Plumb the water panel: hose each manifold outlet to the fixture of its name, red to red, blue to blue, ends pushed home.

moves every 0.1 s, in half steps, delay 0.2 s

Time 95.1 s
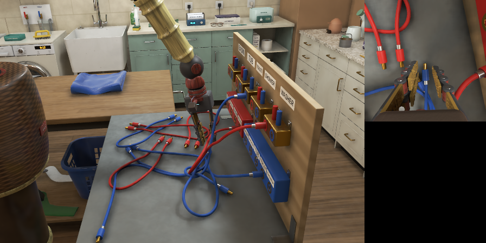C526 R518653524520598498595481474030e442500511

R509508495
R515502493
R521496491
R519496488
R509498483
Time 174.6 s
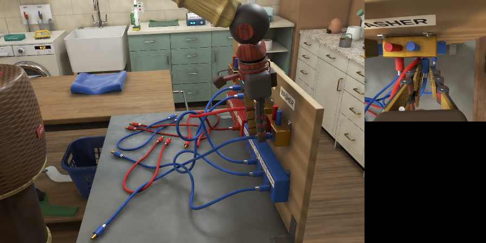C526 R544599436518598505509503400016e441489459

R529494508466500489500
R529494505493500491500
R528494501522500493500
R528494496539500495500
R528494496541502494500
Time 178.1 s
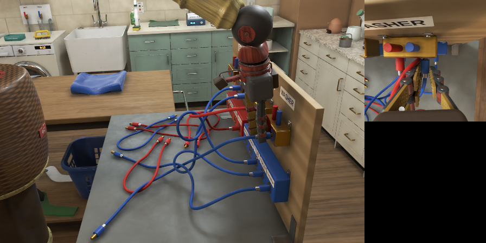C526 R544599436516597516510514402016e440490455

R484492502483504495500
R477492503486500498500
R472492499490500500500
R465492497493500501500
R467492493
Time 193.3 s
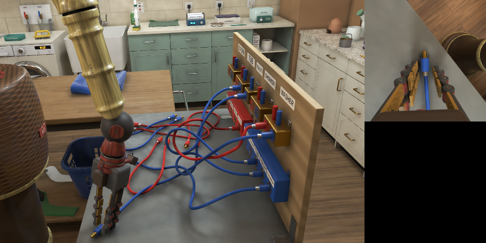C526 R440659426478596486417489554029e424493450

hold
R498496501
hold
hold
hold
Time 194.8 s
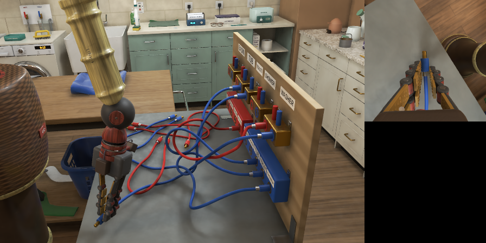C526 R444646429480597487409486540016e422481453

R555428531513428500500
R563432535511422501500
R568438541511418501500
R573444547510416500500
R575452553508416497500
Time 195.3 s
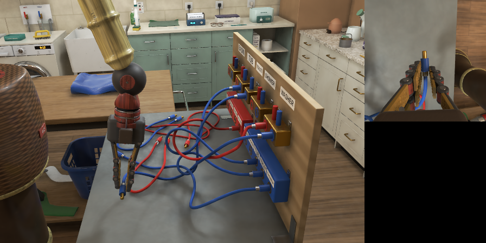C526 R459629437488598486404485476016e420468461

R577454556508420494500
R578456561508424494500
R582456563507428492500
R585460566505432491500
R586462567504438489500
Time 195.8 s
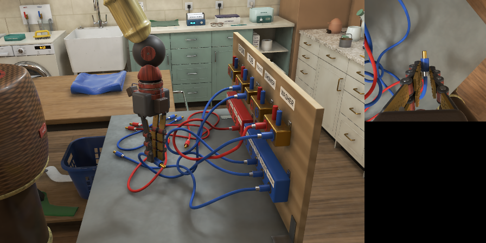C526 R480617452501599488443491418016e421461471

R583468567504444489500
R581472564505450491500
R576476555505458491500
R574480549505466491500
R565488541504474492500
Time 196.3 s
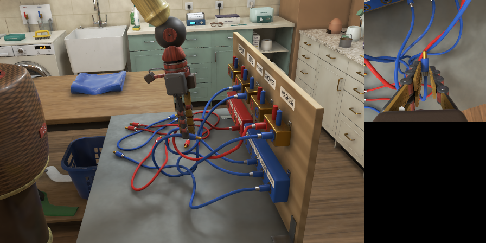C526 R503610469514599495488497401016e424461479

R560492534504480492500
R551492529502484493500
R540492522502488493500
R527494515502492496500
R515494509
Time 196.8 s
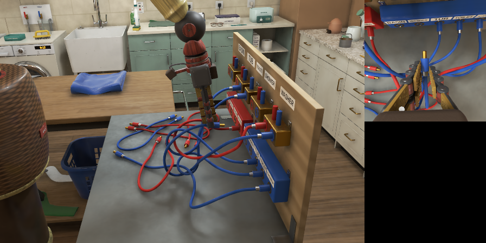C526 R518608477520598500506499400016e428466482

R505496503502498499500
hold
hold
hold
hold
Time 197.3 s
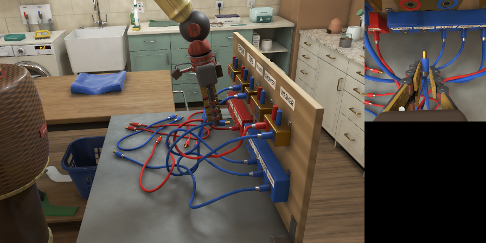C526 R520608479521598502508500400016e429467482

hold
R499496498
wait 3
R502504499
R508514501499500498500
R515530503500500497500
R522542506
R524556504500502497500
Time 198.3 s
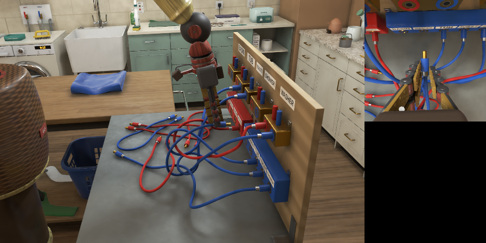C526 R522611479521598501508500400016e432470482

R527560505
R521560504500500497500
R512554503
R506546501500500497500
R503534500
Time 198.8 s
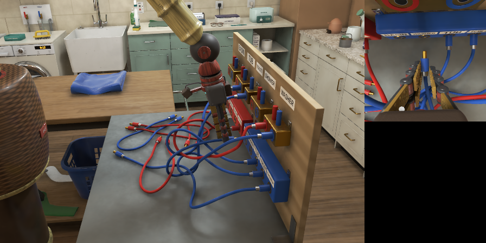C526 R529626480522598502508500400016e439484482

R502522499
R500514500
hold
hold
hold
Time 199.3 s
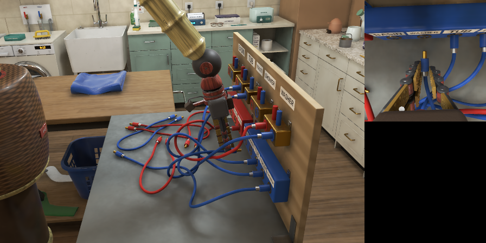C526 R530634480523597502507500400016e441490482

hold
R510494500
R521492501500500497500
R528492501
R526492500
R520496500
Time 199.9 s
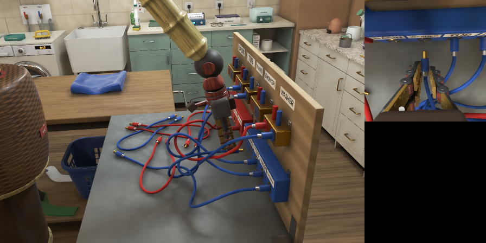C526 R533634480524597502508500400016e442492482

R513502500
R508506501
R508506501500500497500
R507502499
R510496500
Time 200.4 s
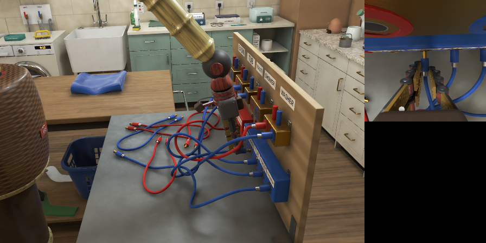C526 R538635480524597502508500400016e443495483

R513494500
R513496500
R513494500
hold
hold
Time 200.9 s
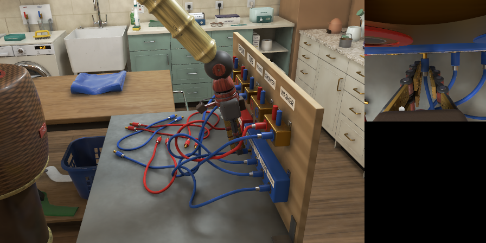C526 R539635480523597502508500400015e444497483

R520494502492500493500
R528496503485500491500
R532496505478500492500
R539496505481500489500
R540498502503500490500
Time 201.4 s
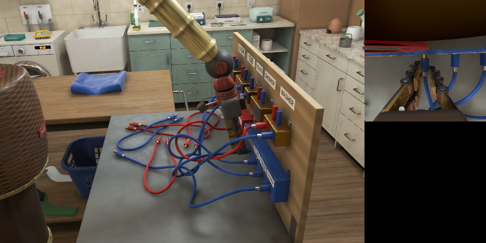C526 R539635481524597495508493401015e445499487

R539500498527500492500
R538500493539500492500
R535502493539500492500
R536504494532502493500
R536504497519504492500
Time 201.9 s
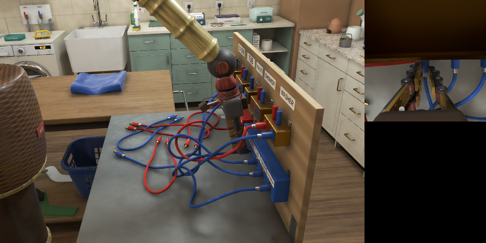C526 R540634480523597509509507401012e446502479

R535504503493506491500
R535506508470506488500
R534506511459504486500
R534506511463502486500
R536506507479502486500
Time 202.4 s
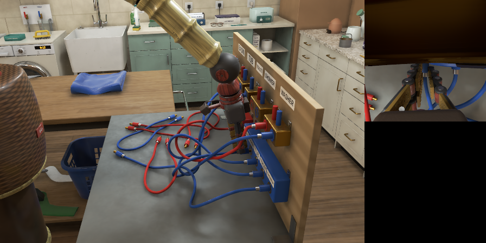C526 R540634480522597506508504400010e446501483

R535508503500500487500
R535508496523500490500
R535508493535500493500
R535508493534500491500
R530512497521502491500
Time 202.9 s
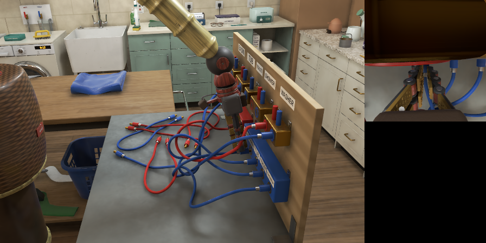C526 R540634481523597501508499400005e446501482

R506516501509502498500
R497514502500502500500
R494514502498502501500
hold
hold
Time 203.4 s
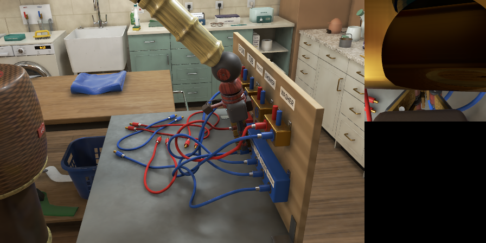C526 R543633480523596514508513401000e446500478

R494514502499502498519
hold
R494514502500500500500
hold
hold
